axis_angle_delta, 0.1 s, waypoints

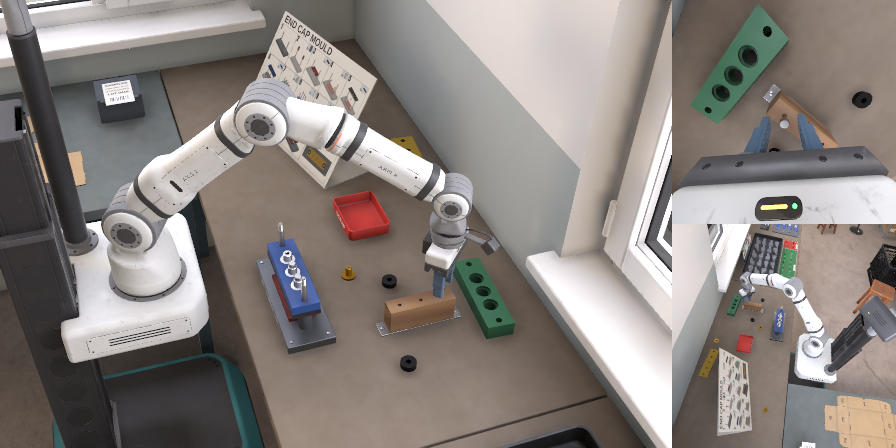R 622 -281 833, 0 1 -100, -70 -72 0, 38. Base. Camera 69 -1370 2015, 22 73 -65, 96 -29 0

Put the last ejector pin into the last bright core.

position: 0.0 0.0 0.0; rotation: 0.14 0.98 0.17 0.2; gripper: 0.0
